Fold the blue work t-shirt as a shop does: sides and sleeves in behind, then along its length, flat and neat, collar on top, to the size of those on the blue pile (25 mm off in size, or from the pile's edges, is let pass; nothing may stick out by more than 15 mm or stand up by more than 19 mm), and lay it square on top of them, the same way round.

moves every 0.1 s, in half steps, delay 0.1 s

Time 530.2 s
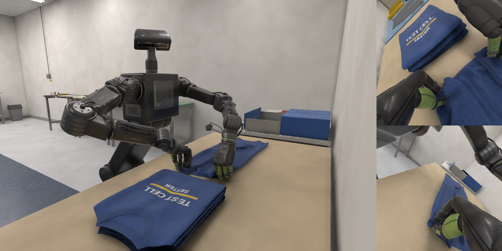C512 R498597483513597520551477583002t515532625i521549625m504549626r487549622l472549609e419531419 L541598459513597520552477582003t515466627i521448626m504448627r487453622l473450609e551532542

Rt503526490i498487495m501491496 Lt503466487i498515494m501508495
R499504504t504535484i497482491m501488494 Lt504458481i498520491m501510494
Ri498482491
hold
Rt504534484
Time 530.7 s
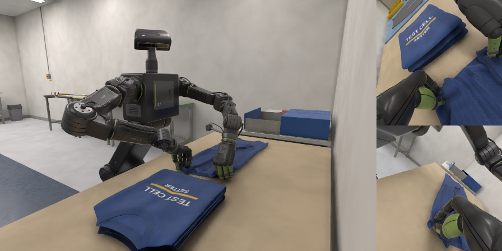C512 R498598484513597520551476583000t515535625i521548625m508549626r487547622l472549609e419532419 L541598459513597520552476582001t515464626i520448626m503449626r487453622l473451609e551532542

Lt504459481
hold
R499498504 L499498504
R500490506497500503500 L502490508497500503500
R502482508495500503500 L502482510495500503500
R502478510495500503500 L502478510495500503500
R502476510495500503500 L502476508493500504500
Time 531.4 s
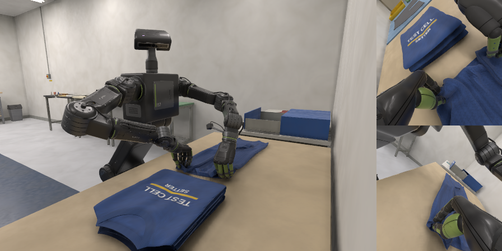C512 R498595484511598518552479583000t515535625i521548625m508549627r487547622l472549609e421530419 L541596460511598518552479583001t515464626i521448626m503448626r487453622l473451609e553531545

R502476510493500504500 L502478508493500504500
R502478510493500504500 L502478508495500503500
R502478508495500503500 L504476507495500503500
R503480505497500503500 L504480507495500503500
R501490504
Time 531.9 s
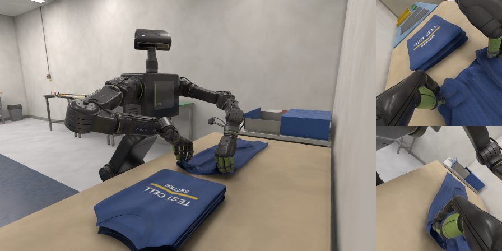C512 R499590486508599512553485584000t515535625i521548625m508549627r487547622l472549609e423529418 L542590461508599512553486584001t515464626i521448626m503448626r487453622l473451609e556530549

hold
L499498502
hold
hold
hold
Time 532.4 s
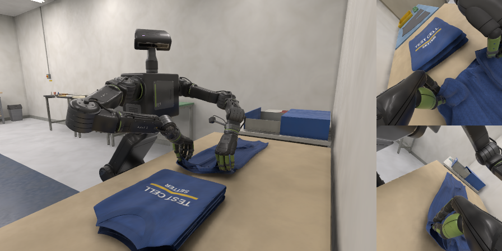C512 R499589486507599512553486584000t515535625i521548625m508549627r487547622l472549609e423529418 L542589461507599511553486584001t515463626i521448626m503448626r487453622l473451609e556530549

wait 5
R502490508498500500500 L501490506
R505480513 L505480511
R509472518 L510472516e512480514
R512466522498498500500e526490496 L511464520498500500500
R515458525e534486496 L515456525
